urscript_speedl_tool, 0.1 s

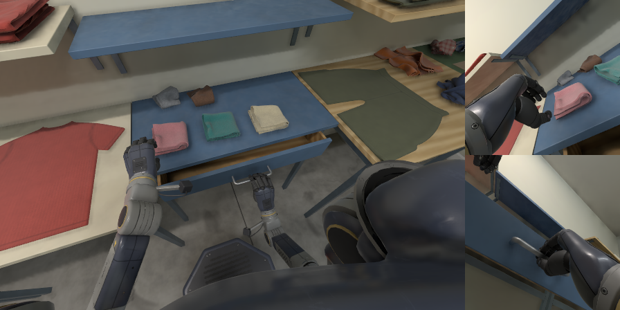R 81 644 320, -30 16 94, -6 -99 15, 0, tips 15 43 123, 22 52 125, 5 49 123, -12 54 121, -28 58 109. L -247 450 309, -21 74 64, 22 67 -71, 30, tips 15 -24 124, 21 -70 125, 4 -69 125, -12 -70 121, -27 -71 109. Base. Head -18 56. Camera 1351, 0 83 56, 100 0 0

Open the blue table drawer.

speedl(in_tool([-0.004, -0.008, -0.025, 0.00, 0.00, 0.00]), a=5) # right
rq_move(255) # right
set_thumb([0.000, 0.000, 0.000]) # right
set_index([0.000, 0.000, 0.000]) # right
set_middle([0.000, 0.000, 0.000]) # right
set_ring([0.000, 0.000, 0.000]) # right
set_little([0.000, 0.000, 0.000]) # right
speedl(in_tool([0.000, 0.000, 0.000, 0.00, 0.00, 0.00]), a=5) # left
rq_move(175) # left
set_thumb([0.000, 0.000, 0.000]) # left
set_index([0.000, 0.000, 0.000]) # left
set_middle([0.000, 0.000, 0.000]) # left
set_ring([0.000, 0.000, 0.000]) # left
set_little([0.000, 0.000, 0.000]) # left
set_base([0.000, 0.000, 0.00])
set_head([0.00, 0.00])
